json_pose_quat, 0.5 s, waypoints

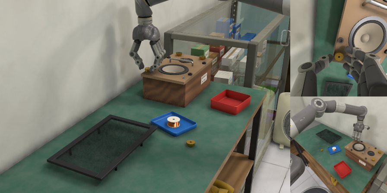R 734 -240 155, -5 1 -100, -100 7 5, 33, tips 0 -29 176, 30 27 178, 0 27 178, -30 26 178. Base. Camera 378 1218 683, 22 -88 -41, -97 -24 -1
{"arm": {"position": [0.734, -0.240, 0.155], "rotation": [0.018, 0.681, -0.731, -0.020], "gripper": 0.033, "thumb": [0.000, -0.029, 0.176], "index": [0.030, 0.027, 0.178], "middle": [0.000, 0.027, 0.178], "ring": [-0.030, 0.026, 0.178]}, "base": [0.000, 0.000, 0.000]}

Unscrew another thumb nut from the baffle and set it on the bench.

{"arm": {"position": [0.734, -0.242, 0.147], "rotation": [0.014, 0.523, -0.852, -0.023], "middle": [0.000, 0.028, 0.178], "ring": [-0.030, 0.026, 0.177]}}
